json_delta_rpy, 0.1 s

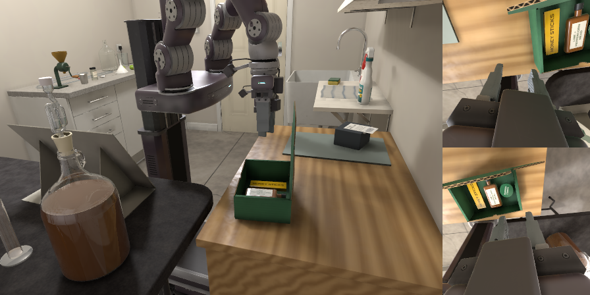R 405 -362 281, 2 -6 -100, 16 -98 6, 34. L 345 -91 160, 1 -8 -100, -23 -97 8, 48. Base. Camera 578 -1034 519, -37 84 -40, 92 38 -5

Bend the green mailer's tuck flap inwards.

{"right": {"position": {"x": 1.0, "y": 20.3, "z": 8.4}}, "left": {"position": {"x": 1.1, "y": 8.5, "z": 3.5}, "rotation": {"roll": -0.7, "pitch": -0.5, "yaw": -4.4}}}
